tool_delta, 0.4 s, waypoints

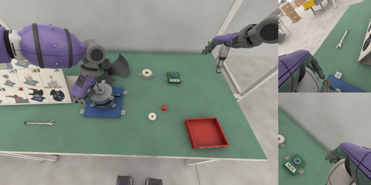R 301 327 391, 0 100 0, -15 0 99, 96, tips 15 -12 123, 21 106 124, 4 106 125, -13 107 122. L -230 447 283, -1 100 7, 59 -5 80, 5, tips 17 -32 106, 18 -62 108, 7 -43 74, -10 -40 66. Base. Head 4 55. Camera 536, 0 82 57, 100 0 0

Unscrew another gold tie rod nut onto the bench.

R500500501500500501500t500500500i500500500m500500500r500500500 L501500501500500499495t500495500i500505500m500500500r500500499 B500500500
